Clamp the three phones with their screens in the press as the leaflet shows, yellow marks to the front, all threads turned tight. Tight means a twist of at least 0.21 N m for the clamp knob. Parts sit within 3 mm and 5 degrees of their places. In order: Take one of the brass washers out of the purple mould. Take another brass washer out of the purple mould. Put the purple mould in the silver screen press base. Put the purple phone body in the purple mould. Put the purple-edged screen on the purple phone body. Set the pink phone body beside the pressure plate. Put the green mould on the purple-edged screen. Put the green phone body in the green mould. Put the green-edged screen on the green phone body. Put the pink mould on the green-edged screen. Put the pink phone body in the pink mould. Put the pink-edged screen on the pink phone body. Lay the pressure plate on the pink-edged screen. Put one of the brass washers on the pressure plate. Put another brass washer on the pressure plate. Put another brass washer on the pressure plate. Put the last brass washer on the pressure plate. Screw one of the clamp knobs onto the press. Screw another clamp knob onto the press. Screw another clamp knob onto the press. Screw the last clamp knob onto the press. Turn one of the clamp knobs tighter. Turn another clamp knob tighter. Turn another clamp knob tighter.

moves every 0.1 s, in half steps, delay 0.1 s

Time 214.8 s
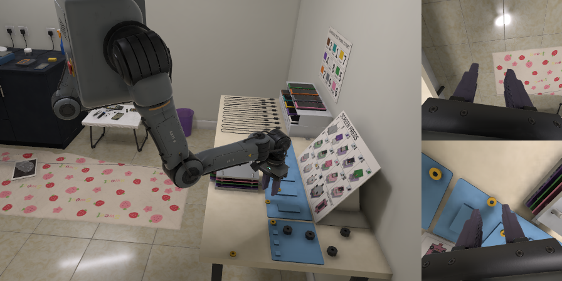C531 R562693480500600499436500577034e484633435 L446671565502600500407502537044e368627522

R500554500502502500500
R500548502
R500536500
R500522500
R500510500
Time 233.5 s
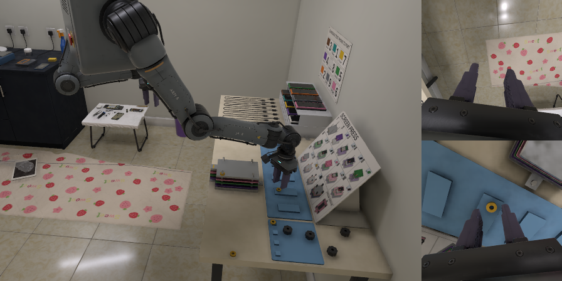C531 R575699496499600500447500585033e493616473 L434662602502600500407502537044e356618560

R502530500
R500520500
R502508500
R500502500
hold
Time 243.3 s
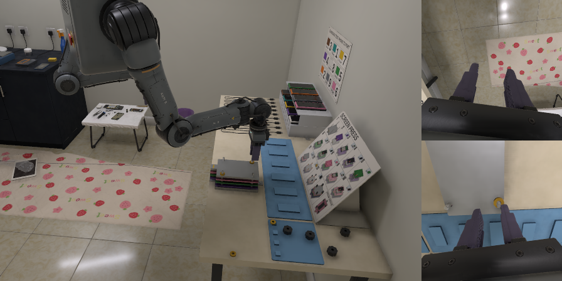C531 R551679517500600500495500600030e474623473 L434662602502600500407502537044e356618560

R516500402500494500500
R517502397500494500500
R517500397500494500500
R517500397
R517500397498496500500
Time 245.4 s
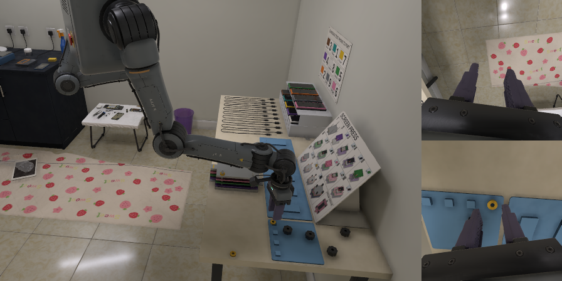C531 R561696451500600500483500598033e473625460 L434662602502600500407502537044e356618560

R500536500
R500526500e508498508
R500514500e504498509
hold
hold
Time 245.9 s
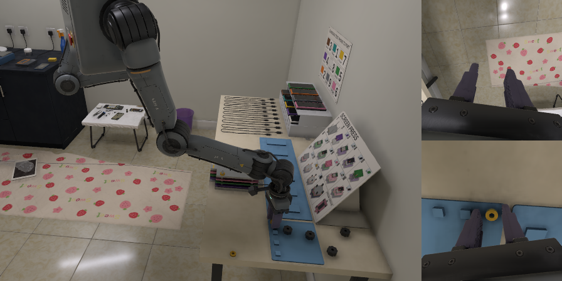C531 R562703451500600500483500599033e475624461 L434662602502600500407502537044e356618560

hold
R500500500500500500477
hold
hold
hold
hold
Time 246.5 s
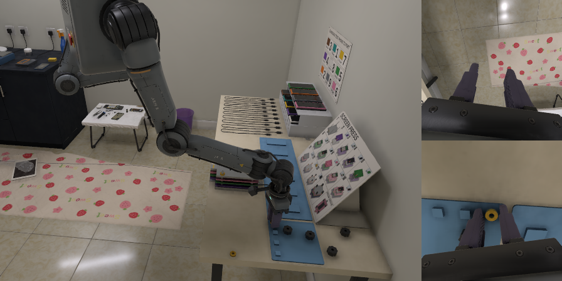C531 R562703451500600500483500599018e475624461 L434662602502600500407502537044e356618560

hold
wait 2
R500494500500500500504
R500480500
R499458502
R498434509500502500500
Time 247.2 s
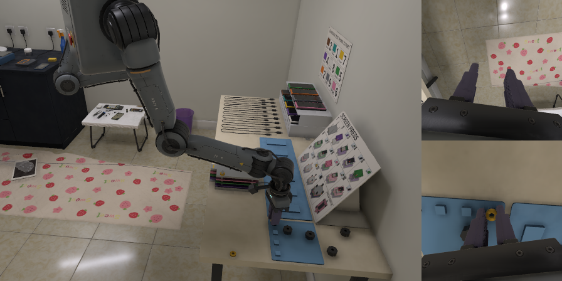C531 R561698451500600500483500599017e474625461 L434662602502600500407502537044e356618560

R493420524500504500500
R486418546500508500500
R479434569500514502500
R475456586500518502500
R471474597500518502500
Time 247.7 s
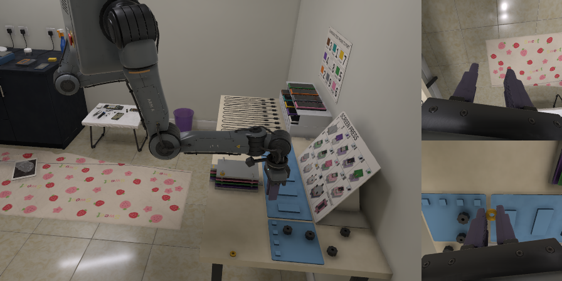C531 R557680466501600499493501600018e468626459 L434662602502600500407502537044e356618560

R470490601500518502500
R470498601500520500500
R472500601500520500500
R475500588502516500500
R480500566502512500500
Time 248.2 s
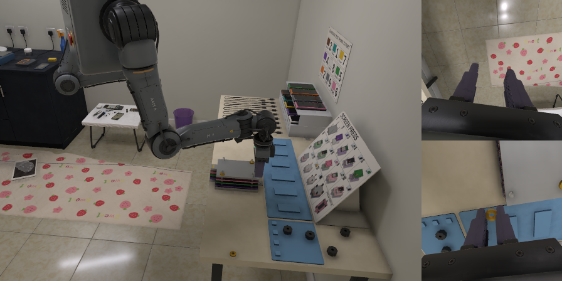C531 R550678491500600499509501600018e467626460 L434662602502600500407502537044e356618560

R487500542500508500500
R496500517500504500500
hold
R500500500
hold
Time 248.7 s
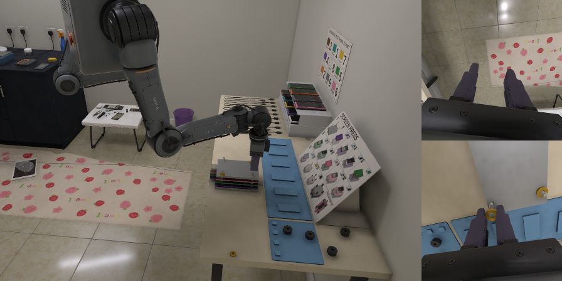C531 R548678498500600499514500599018e467626462 L434662602502600500407502537044e356618560

hold
R500516500
R500530500
R498530500
R500522500
R500520498
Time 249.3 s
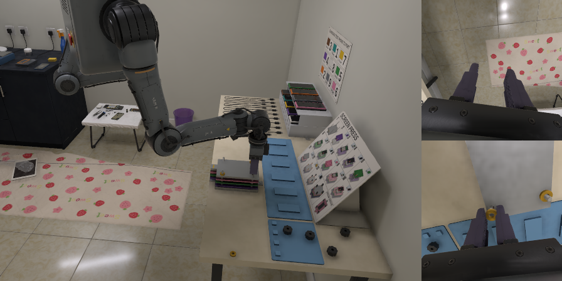C531 R548684498500600499514501599018e466626465 L434662602502600500407502537044e356618560

R500520500
R499520502
R500514502
R500508500
hold
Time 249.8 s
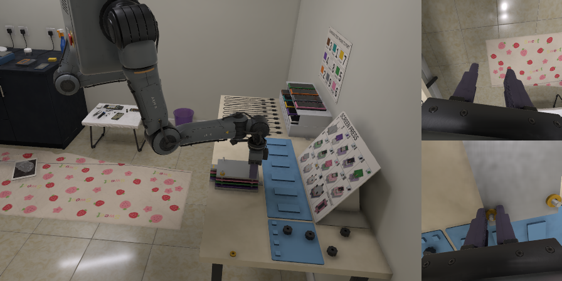C531 R548689498500600499514501599018e465626466 L434662602502600500407502537044e356618560

R500500500
hold
R500500500500500502513
hold
hold
hold
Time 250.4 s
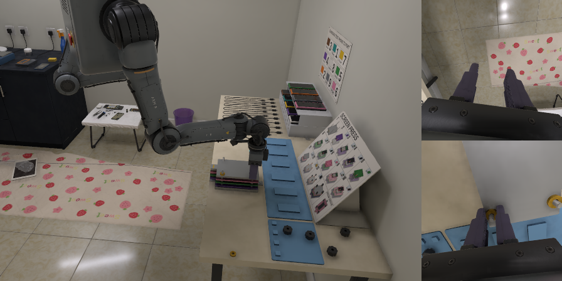C531 R548689498500600500514500599021e466626467 L434662602502600500407502537044e356618560

hold
hold
R500498500
R500484500
R500468500
R500460500
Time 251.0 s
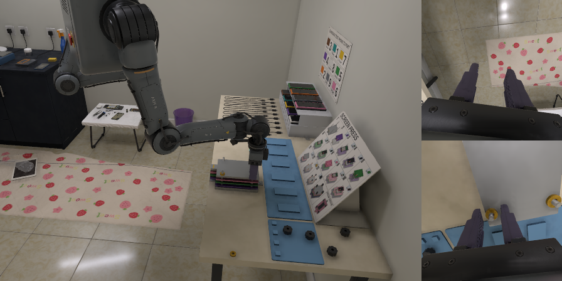C531 R548686498500600500514500599031e466626465 L434662602502600500407502537044e356618560

R500460500
R500476500
R500492500
hold
hold
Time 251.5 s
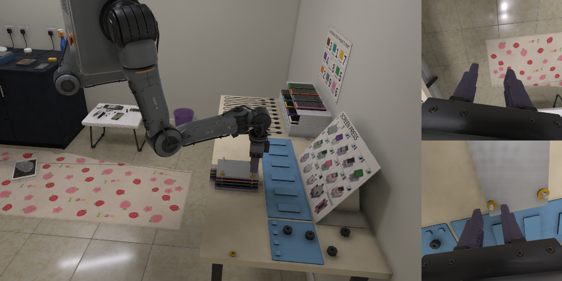C531 R548680498500600500514500599031e467626463 L434662602502600500407502537044e356618560

R494502475500500500503
R485504446
R475506418500498500500
R469508402
R467508395500498500500
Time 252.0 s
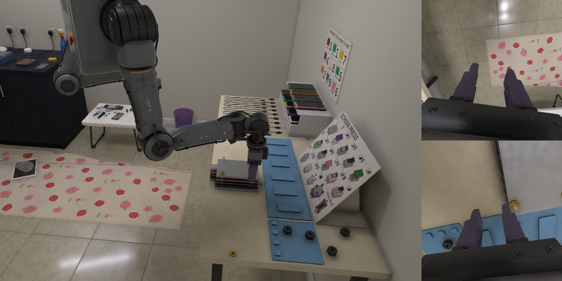C531 R543681482500600500513500599034e458627457 L434662602502600499407502537044e356618560

R469508392500496500500
R469508392
R467508395
R469508394498498500500
R469508394
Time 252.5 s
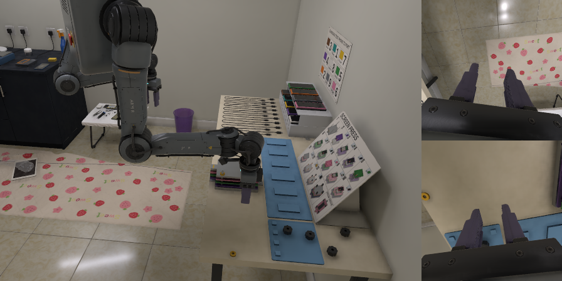C531 R534683453500600500511500599034e445627456 L434662602502600499407502537044e356618560

R469508394500498500500
R469508394500498500500
R470512396498498499500
R472518404498498499500
R479530429
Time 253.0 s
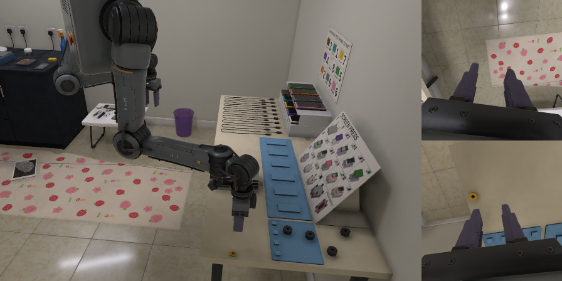C531 R525686424500600500509500600034e444627461 L434662602502600500407502537044e356618560

R489538461
R496526484
hold
hold
R500500500
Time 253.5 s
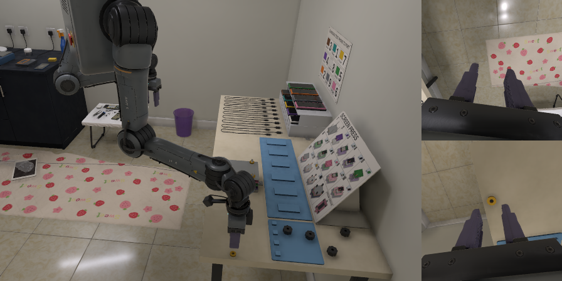C531 R524691419500600500509500600034e446627463 L434662602502600500407502537044e356618560

R500506500
R500528500500498502500
R500550500
R500556502500498500500
R500552502
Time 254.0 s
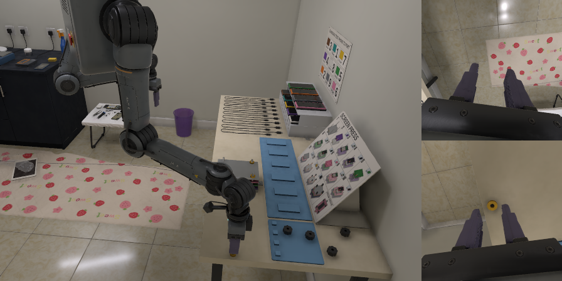C531 R524700419500600500507500600034e448627464 L434662602502600500407502537044e356618560

R500538500
R500522500
R500510500
R500504500
hold
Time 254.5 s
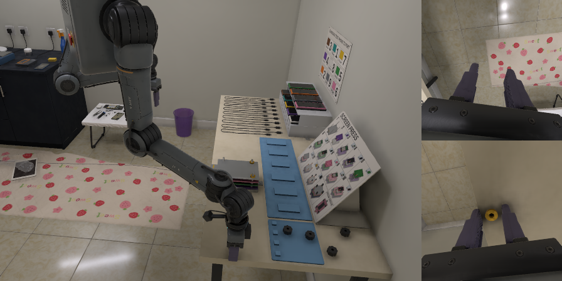C531 R524706419500600500507500600034e450627464 L434662602502600500407502537044e356618560

hold
R500500500500500500477
hold
hold
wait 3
R500492500
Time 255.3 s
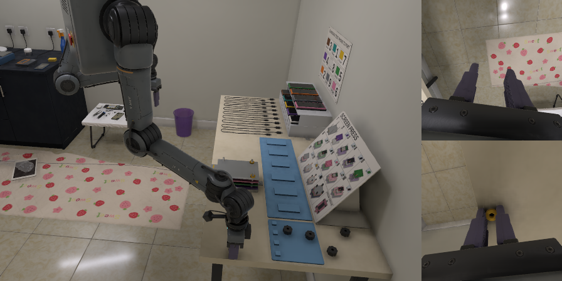C531 R524706419500600500507500600017e450627464 L434662602502600500407502537044e356618560

R500476500
R501452504500500500504
R501424512
R499410533
R497412558
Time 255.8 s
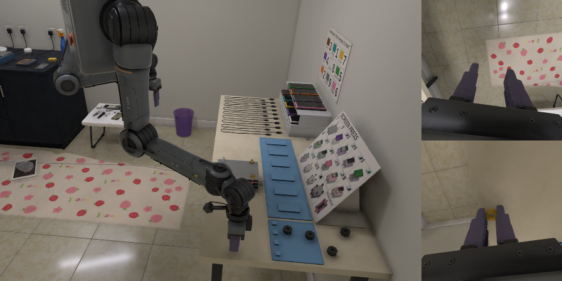C531 R524693421500600500507500600017e444627462 L434662602502600500407502537044e356618560

R497430583
R496452599e460494468
R495472610
R496488614
R497496618
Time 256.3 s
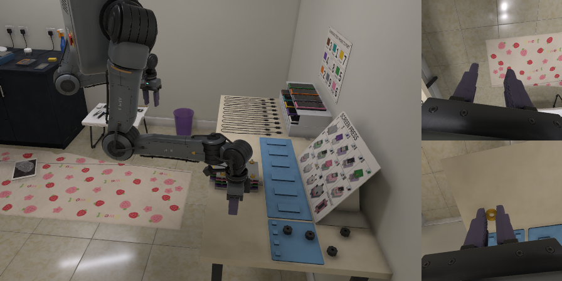C531 R523678446500600499507501600017e434626454 L434662602502600500407502537044e356618560

R495500618
R494502616
R497502618
R497500618
R497500618
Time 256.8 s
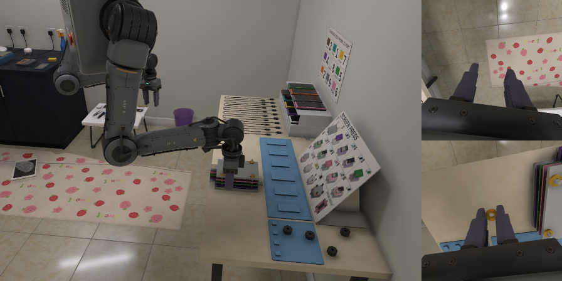C531 R522678478500600499507501600018e440626447 L434662602502600500407502537044e356618560

R496500616
R497500618
R497500618
R496500616
R497500601
